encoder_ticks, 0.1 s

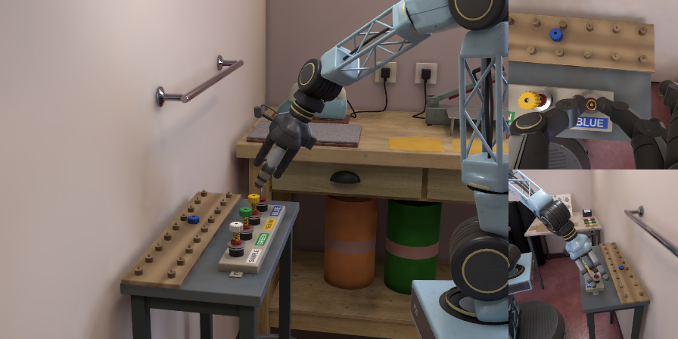R joints 13 0 -34 122 29 39 31, 501 -360 98, 48 -8 -87, -15 -99 0, 10, tips 0 -20 176, 30 95 176, 0 13 178, -30 94 177. Torso joints 274. Camera 495 1294 607, 2 -96 -28, -100 -2 0
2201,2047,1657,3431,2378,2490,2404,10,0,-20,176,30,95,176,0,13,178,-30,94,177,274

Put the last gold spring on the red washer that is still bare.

2202,2054,1656,3438,2393,2480,2388,0,0,-14,174,30,95,176,0,4,175,-30,94,177,274
